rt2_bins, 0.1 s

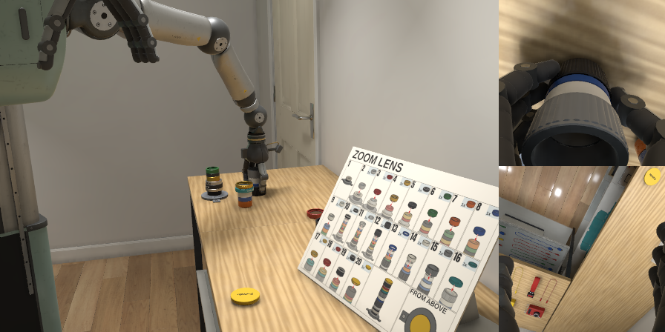R 515 45 1348, 0 0 -100, 0 100 0, 126, tips 0 -75 145, 23 74 147, 0 74 147, -23 74 147. L -45 798 880, -1 -1 -100, 95 -30 -1, 52, tips 0 33 145, 23 -28 146, 0 -37 147, -23 -30 146. Base. Camera 1231 -270 1363, -75 61 -24, 64 77 -5

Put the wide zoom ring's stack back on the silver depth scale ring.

0 128 128 128 128 128 128 0 128 128 128 128 128 128 128 128 128 128 128 128 128 128 137 128 128 128 179 128 128 128 128 128 128 128 128 128 128 128 128 128 128 128
